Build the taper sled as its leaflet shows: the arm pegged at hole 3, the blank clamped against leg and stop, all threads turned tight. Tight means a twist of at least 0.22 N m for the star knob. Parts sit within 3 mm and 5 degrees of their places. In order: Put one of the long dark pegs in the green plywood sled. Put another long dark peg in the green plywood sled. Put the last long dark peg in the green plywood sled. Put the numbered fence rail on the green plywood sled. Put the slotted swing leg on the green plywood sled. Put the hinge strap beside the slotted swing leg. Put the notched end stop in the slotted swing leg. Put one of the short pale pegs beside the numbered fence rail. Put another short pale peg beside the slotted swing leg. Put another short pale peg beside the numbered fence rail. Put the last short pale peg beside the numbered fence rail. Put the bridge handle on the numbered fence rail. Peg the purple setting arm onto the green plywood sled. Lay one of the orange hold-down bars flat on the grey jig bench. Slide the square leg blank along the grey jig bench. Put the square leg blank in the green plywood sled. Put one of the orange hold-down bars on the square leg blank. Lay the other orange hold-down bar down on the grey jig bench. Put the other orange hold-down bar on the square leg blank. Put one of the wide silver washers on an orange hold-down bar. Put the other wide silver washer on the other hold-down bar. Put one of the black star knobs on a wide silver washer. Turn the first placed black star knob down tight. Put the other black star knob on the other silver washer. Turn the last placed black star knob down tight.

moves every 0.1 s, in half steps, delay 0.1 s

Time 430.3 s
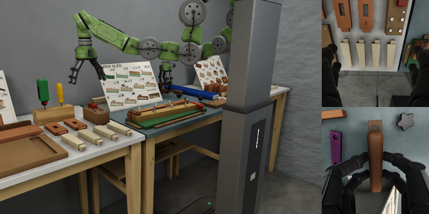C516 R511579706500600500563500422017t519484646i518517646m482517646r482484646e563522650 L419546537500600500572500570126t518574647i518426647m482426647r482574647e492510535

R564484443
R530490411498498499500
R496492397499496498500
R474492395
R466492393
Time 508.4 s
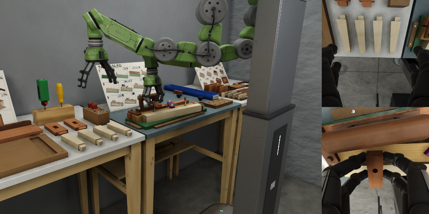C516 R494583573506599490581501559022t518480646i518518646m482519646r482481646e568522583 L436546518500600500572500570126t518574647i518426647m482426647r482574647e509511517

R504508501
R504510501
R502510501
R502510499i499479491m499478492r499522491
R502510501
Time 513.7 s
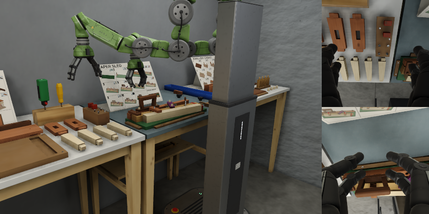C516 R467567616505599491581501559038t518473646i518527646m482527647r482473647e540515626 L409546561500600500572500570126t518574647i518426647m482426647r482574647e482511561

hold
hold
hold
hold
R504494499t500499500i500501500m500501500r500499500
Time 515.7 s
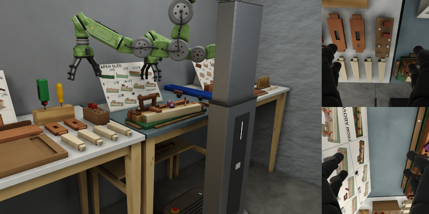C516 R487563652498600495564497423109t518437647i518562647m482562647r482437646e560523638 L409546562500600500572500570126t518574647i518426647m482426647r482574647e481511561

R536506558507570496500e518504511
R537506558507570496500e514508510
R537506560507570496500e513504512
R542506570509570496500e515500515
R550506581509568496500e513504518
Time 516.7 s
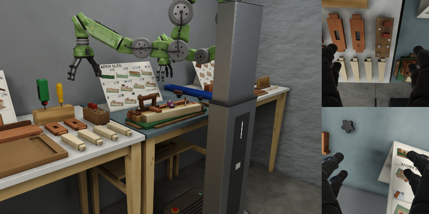C516 R510568693505600506448508415109t518437647i518562647m482562647r482437646e569527648 L409546562500600500572500570126t518574647i518426647m482426647r482574647e481511561

R555510592504526499500
R552516588504520499500
R548528578504516499500
R537546558504512499500
R526560541504506499500
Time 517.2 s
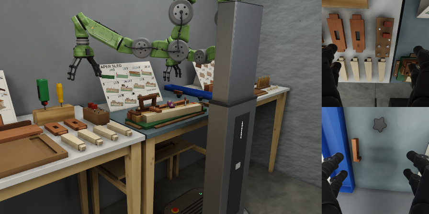C516 R524572717509599507429511430109t518437647i518562647m482562647r482437646e570529658 L409546562500600500572500569126t518574647i518426647m482426647r482574647e481511561

R515566521
R507564506502500501500
R502556499
R501542498
R501524498
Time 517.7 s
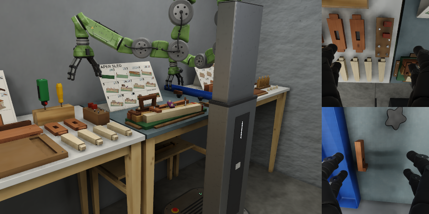C516 R528589723510599508427512433109t518437647i518562647m482562647r482437646e571535659 L409546562500600500572500569126t518574647i518426647m482426647r482574647e481511561

hold
hold
hold
R502512499
R502526501
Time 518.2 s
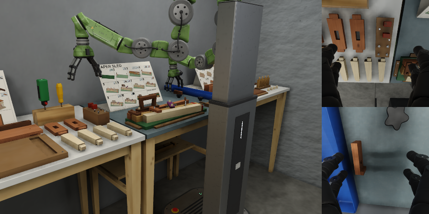C516 R528593723509599508427512432109t518437647i518562647m482562647r482437646e572537659 L409546562500600500572500569126t518574647i518426647m482426647r482574647e481511561

R502530501
R502526501501502502500
R502522499
R502518499
R502510499
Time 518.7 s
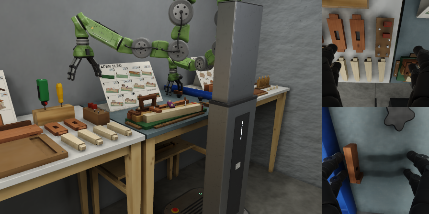C516 R528600723509599508427512433109t518437647i518562647m482562647r482437646e572539659 L409546562500600500572500569126t518574647i518426647m482426647r482574647e481511561

hold
hold
hold
Rt500506500i500495500m500496500r500506501
R504498501498500501500t500511500i500490500m500490500r500512501
R504498501497500503500t500511500i500489500m500490500r500512500
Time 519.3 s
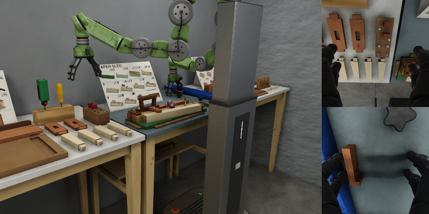C516 R528601723509599508427512433103t518441647i518560647m482560647r482440647e572539658 L409546562500600500572500569126t518574647i518426647m482426647r482574647e481511561

R501498502496500505500t500508500i500489500m500490500r500511500
R502500501496500505500i500489500m500489500r500511500
R504498501495500505500t500504500i500489500m500489500r500512500
R504498501495500505500t500505500i500489500m500489500r500511500
R501498502496500505500t500507500i500488500m500489500r500512500
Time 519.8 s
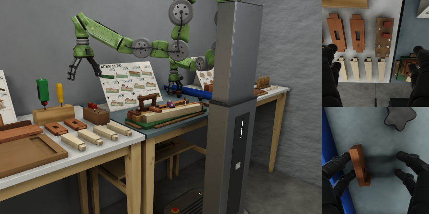C516 R528601723504600504426506433075t518452647i518543647m482544647r482458647e573539660 L409546562500600500572500569126t518574647i518426647m482426647r482574647e481511561

R502498501496500505500t500508500i500488500m500488500r500512500
R502498501496500505500t500508500i500488500m500488500r500512500
R504498501496500505500t500511500i500488500m500487500r500513500
R503498503495500505500t500512500i500494500m500494500r500506500
R501498502495500505500t500512500i500494500m500494500r500506500
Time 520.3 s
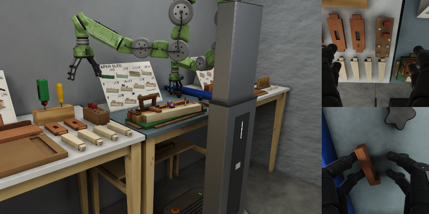C516 R528601724500600500426500433044t518466647i518525647m482526647r482475647e573539661 L409546562500600500572500569126t518574647i518426647m482426647r482574647e481511561

R504498501495502505500t500506499i500498499m500497499r500502499
R504500501494502507500t500510497i500482494m500481494r500518494
R502498501496500507500t500502500i500498500m500498500r500501500
R504498501496500507500t500503501
R504498501494500507500t500504499i500496499m500494498r500506498
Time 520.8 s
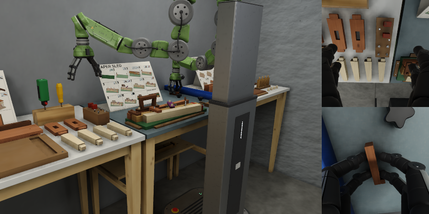C516 R528601724494600496426493433022t518478646i518516645m482516645r482484645e574538663 L409546562500600500572500569126t518574647i518426647m482426647r482574647e481511561

R504500501495500505500t500502501i500503501m500503501r500497501
R501498502495500505500
R501498502494500507500t500499501r500493502
R504498501496500507500
R504500501496500507500m500501500
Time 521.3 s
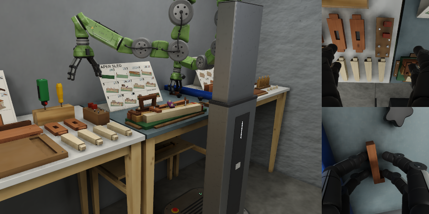C516 R528600725490599490426486434024t518479647i518519647m482520647r482480647e575538665 L409546562500600500572500569126t518574647i518426647m482426647r482574647e481511561

R502498501494500507500i500501500
R504498501494502507500
R503498503494502507500
R501500502494500507500
R502498501494500507500
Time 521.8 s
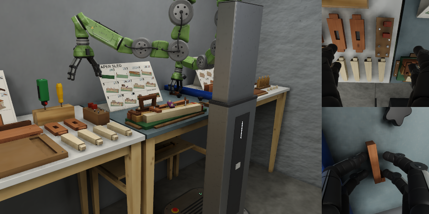C516 R528600725484598485427478435025t518479647i518521647m482521647r482479647e576537667 L409546562500600500572500569126t518574647i518426647m482426647r482574647e481511561

hold
hold
hold
Rt500505500i500495500m500494500r500505500
hold
Rt500505500i500495500m500494500r500505500
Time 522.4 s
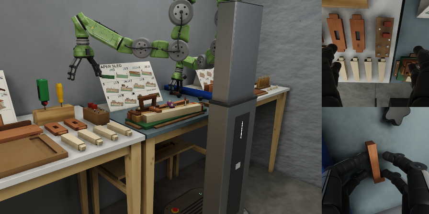C516 R528600725481597483428474436021t518482647i518519647m482519647r482481647e576537668 L409546562500600500572500569126t518574647i518426647m482426647r482574647e481511561

Rt500505500i500495500m500494500r500506500
Rt500505500i500495500m500494500r500505500
Rt500505500i500495500m500494500r500506500
Rt500503499i500495498m500494498r500505498
Rt500507496i500488495m500488494r500511495
